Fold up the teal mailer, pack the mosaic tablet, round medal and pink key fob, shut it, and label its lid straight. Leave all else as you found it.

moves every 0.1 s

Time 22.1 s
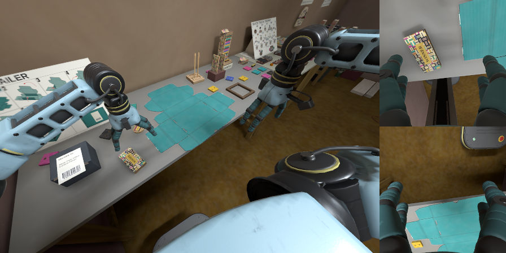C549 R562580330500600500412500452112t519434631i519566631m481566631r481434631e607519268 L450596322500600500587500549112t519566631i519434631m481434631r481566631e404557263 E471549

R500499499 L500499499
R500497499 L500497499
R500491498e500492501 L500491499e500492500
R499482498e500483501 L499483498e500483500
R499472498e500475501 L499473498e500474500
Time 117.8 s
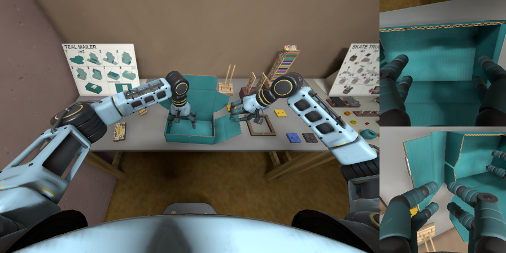C555 R553612345455586523412453503013t518485631i519514631m481515631r481485631e614582266 L492627346504600499401504515099t519557631i519442631m481442631r481558631e426572303 E500554

R553516494515503529500 L500529500501500502500
R544524496516503529500 L499529501501500502500
R529537498516504529500 L499529501500500502500
R514549499515504527500 L499529501500500503500
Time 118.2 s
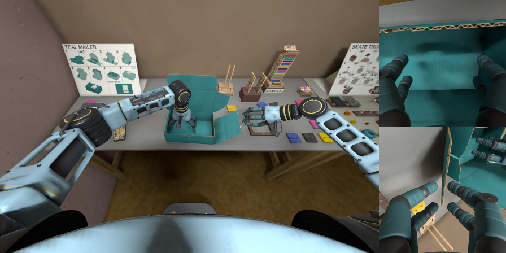C555 R567617344431563537431428495013t518485631i519515631m481515631r481485631e620580249 L492637347502600500401502515099t519557631i519442631m481442631r481558631e429576302 E500554

R497546499511504520500 L499526500
R483534499507503512500 L499522499
R481517499 L499519499501500500500
R485507499 L498516499
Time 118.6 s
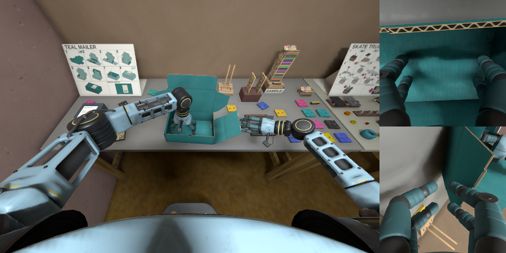C555 R565629344423545545445417489013t518485631i519515631m481515631r481485631e614592244 L492644347500600499401500515099t519557631i519442631m481442631r481558631e431579301 E500554

L499512499
R497500499
hold
hold
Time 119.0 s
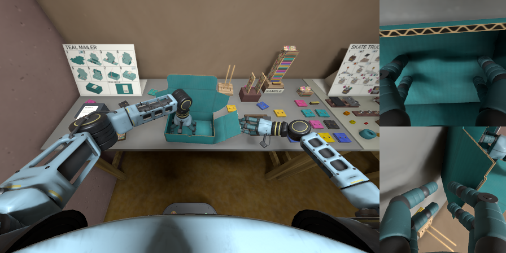C555 R563630345423545545445417489013t518485631i519515631m481515631r481485631e614593245 L492646348500600500401500515100t519558631i519443631m481442631r481558631e432579302 E500554

hold
Li500499500
R499500501 Lm500499500
R498500501
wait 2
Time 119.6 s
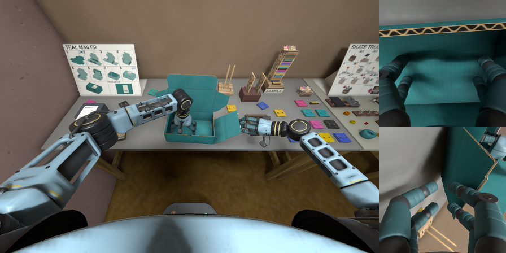C555 R563630345423545545445417489013t518485631i519515631m481515631r481485631e614593245 L492646348500600500401500515100t519558631i519442631m481442631r481558631e432579302 E500554

hold
R486491503501494502500t500495500i500506500m500505500r500495500 Li500498500
R474484505502489503500t500483500i500517500m500517500r500483500
R467479507501486501500t500478500i500523500m500522500r500478500 Lr500500501
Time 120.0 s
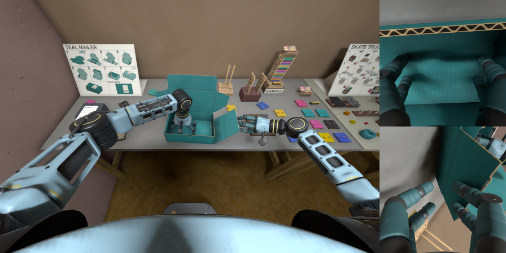C555 R559627346419543541447416485032t518475631i519524631m481524631r481476631e613594247 L492646348500600500401500515100t519558631i519442631m481442631r481558631e432579302 E500554

R466480506500486497500i500518500m500518500r500482500
R468481506499487494500
R469483505497488492500 Lm500498500
R469486505495490491500e494493531
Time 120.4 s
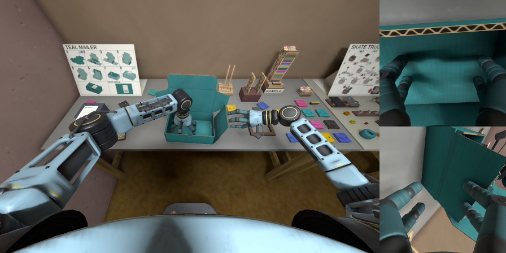C555 R549622347417548528445419478058t518463631i519537631m481536631r481463631e611594256 L492645348500600500401500515100t519558631i519442631m481441631r481558631e432579302 E500554

R467490505492492491500m500502500e492493532 Lm500499500r500499500
R466493505491493490500m500502500
R467495504490494490500m500502500
R471497503490496490500 Li500498500
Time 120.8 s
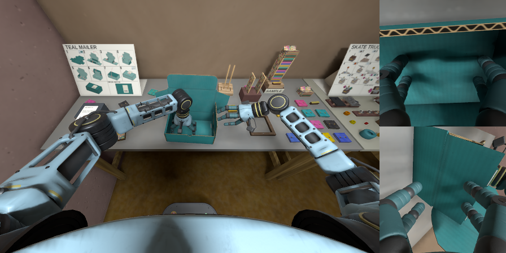C555 R539620349421559517439423482059t518462631i519538631m481538631r481463631e608592266 L492645348500600500401500515100t519558631i519442631m481441631r481558631e432579302 E500554

R476500502489498490500
R480503501489499489500
R482504501489500489500 Lm500501500
R484506500489502488500m500501501 Li500497500
